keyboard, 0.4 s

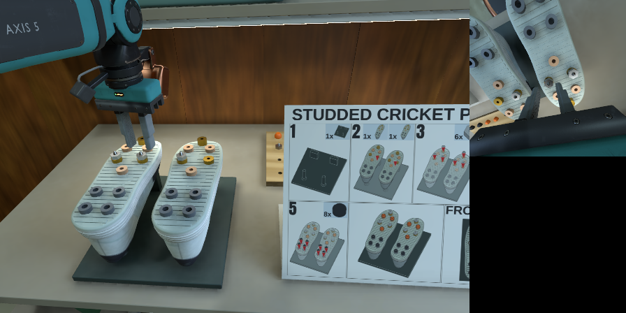R -198 293 508, 0 100 0, -96 0 26, 31. Base. Camera 478, -3 55 83, 100 5 0

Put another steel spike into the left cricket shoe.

> d68 r6 w30 i2 q9
